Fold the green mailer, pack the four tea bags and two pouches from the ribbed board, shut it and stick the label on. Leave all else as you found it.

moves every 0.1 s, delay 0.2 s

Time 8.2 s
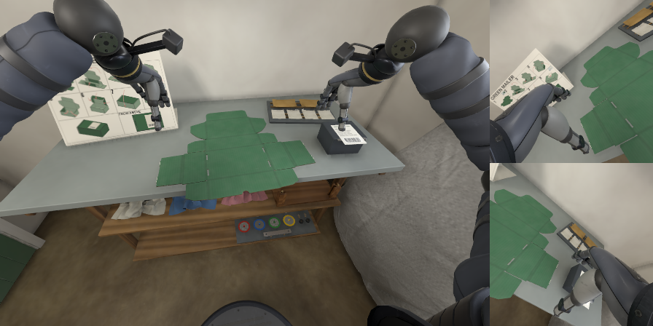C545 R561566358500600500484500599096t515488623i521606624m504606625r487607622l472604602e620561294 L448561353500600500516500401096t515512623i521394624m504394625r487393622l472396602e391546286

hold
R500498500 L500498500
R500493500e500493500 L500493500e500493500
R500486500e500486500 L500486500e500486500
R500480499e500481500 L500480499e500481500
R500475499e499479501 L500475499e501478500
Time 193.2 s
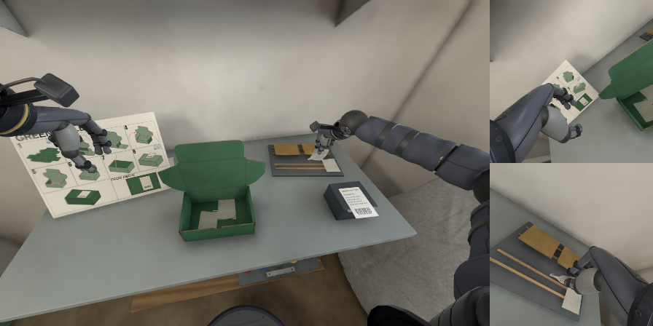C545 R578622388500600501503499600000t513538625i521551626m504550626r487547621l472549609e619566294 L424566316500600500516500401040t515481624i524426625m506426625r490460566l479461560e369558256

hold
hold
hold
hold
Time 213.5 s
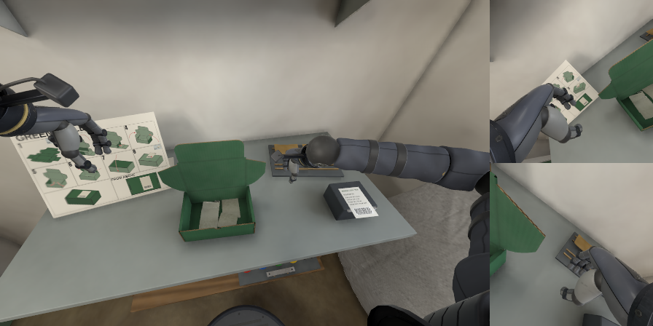C545 R542621358500600500492500600040t515520624i521575626m504574625r488575621l472577609e616562298 L424566316500600500516500401040t515481624i524426625m506426625r490460566l479461560e369558256

R509504554501502500500
R509504554501502500500
R509504554501502500500
R509504554501502500500e471502521
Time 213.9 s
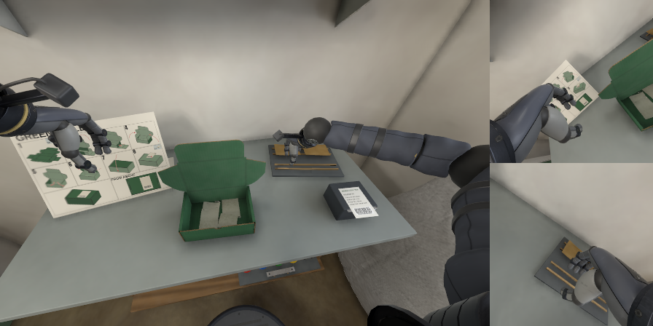C545 R547622382500600500495500600040t515520624i521575626m504574625r488575621l472577609e608563305 L424566316500600500516500401040t515481624i524426625m506426625r490460566l479461560e369558256

R508507554501502500500e465503523
R508511551501502499500
R505523536
R502532519501501500500
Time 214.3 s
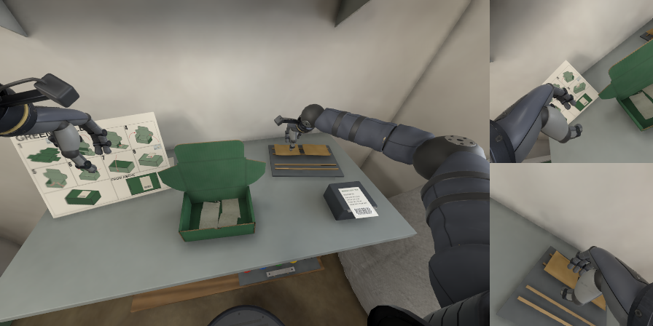C545 R552625405500600500498500600040t515520624i521575626m504574625r488575621l472577609e594565315 L424566316500600500516500401040t515481624i524426625m506426625r490460566l479461560e369558256

R500524507
hold
R499501500
hold
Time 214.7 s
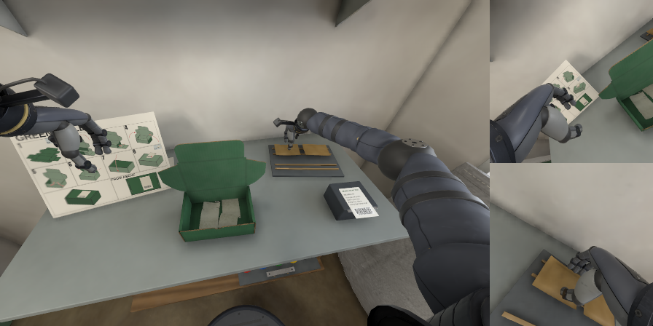C545 R553635413500600501499499600040t515520624i521575626m504574625r488575621l472577609e588570317 L424566316500600500516500401040t515481624i524426625m506426625r490460566l479461560e369558255

hold
hold
hold
hold
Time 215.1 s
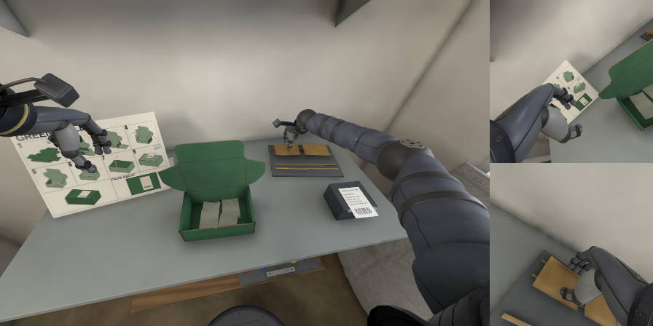C545 R553635413500600501499499600040t515520624i521575626m504574625r488575621l472577609e587570317 L424566316500600500516500401040t515481624i524426625m506426625r490460566l479461560e369558256

R500505491t500501500i500498500m500499500r500499500l500499500
R500511484
R501514484
R501514488501500500500
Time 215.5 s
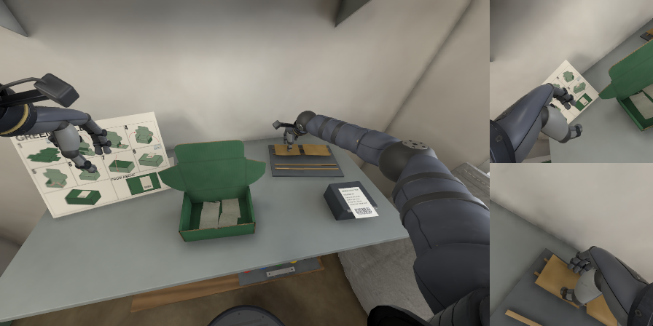C545 R553637410500600501499499600038t515520624i521573626m504574625r488574621l472576609e591571315 L424566316500600500516500401040t515481624i524426625m506426625r490460566l479461560e369558256

R500515492
R499514497
R499509500
hold
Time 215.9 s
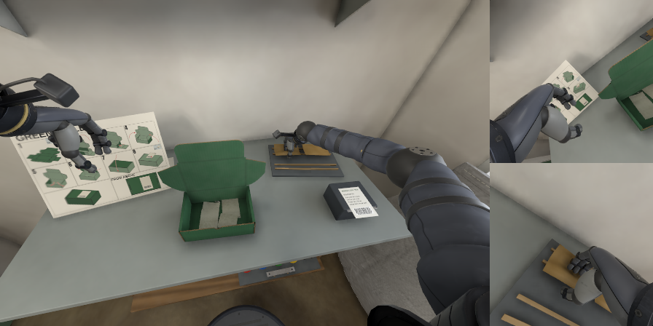C545 R553643406500600502499498600037t515520624i521573626m504573625r488574621l472576609e593574314 L424566316500600500516500401040t515481624i524426625m506426625r490460566l479461560e369558256

R501503499
Ri499500499
hold
Rr499499500
